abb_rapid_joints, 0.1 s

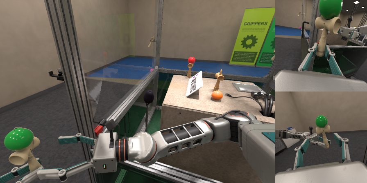R joints 81 42 -90 124 -28 -14 -74, 526 68 985, 34 94 0, 94 -34 0, 100. L joints 44 62 -53 113 -25 29 -109, 567 143 915, 37 -93 0, -93 -37 0, 30. Torso joints 198. Camera 184 -38 1314, 82 -38 -43, -42 -91 0
T_ROB_R: MoveAbsJ [80.9,41.6,-89.9,123.5,-28.0,-14.3,-74.0], vmax, fine, tool0;
T_ROB_R: g_MoveTo 100.4;
T_ROB_L: MoveAbsJ [44.2,61.9,-53.3,112.9,-24.8,28.7,-108.9], vmax, fine, tool0;
T_ROB_L: g_MoveTo 30.3;
Set_torso [198.5];

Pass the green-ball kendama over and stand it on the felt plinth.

T_ROB_R: MoveAbsJ [80.9,41.7,-89.9,123.6,-28.0,-14.3,-74.0], vmax, fine, tool0;
T_ROB_L: MoveAbsJ [39.8,62.5,-51.3,115.2,-23.6,27.1,-111.4], vmax, fine, tool0;
T_ROB_L: g_MoveTo 19.8;
